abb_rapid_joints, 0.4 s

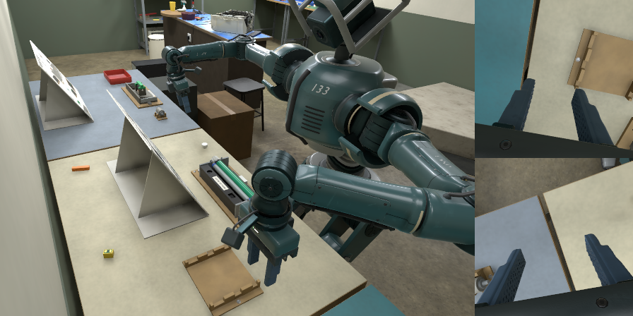R joints 101 89 -103 97 -89 100 4, 333 -519 117, -20 -1 -98, -8 100 1, 70. L joints 104 75 -98 112 -84 94 -133, 400 358 167, 0 -1 -100, 18 -98 1, 44. Torso joints 356. Base. Camera 614 715 657, -33 -78 -53, -93 36 5
T_ROB_R: MoveAbsJ [100.9,89.0,-102.7,97.0,-88.9,99.8,3.6], vmax, fine, tool0;
T_ROB_R: g_MoveTo 69.9;
T_ROB_L: MoveAbsJ [104.4,74.9,-98.2,111.8,-84.2,93.5,-132.8], vmax, fine, tool0;
T_ROB_L: g_MoveTo 43.9;
Set_torso [355.8];
Set_base [0.0,0.0,0.0];

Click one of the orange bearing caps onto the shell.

T_ROB_R: MoveAbsJ [98.6,69.7,-105.6,76.3,-79.5,94.8,29.0], vmax, fine, tool0;
T_ROB_L: MoveAbsJ [104.3,74.9,-98.3,111.8,-84.4,93.3,-132.8], vmax, fine, tool0;
Set_torso [357.3];
Set_base [-0.1,-0.1,0.0];
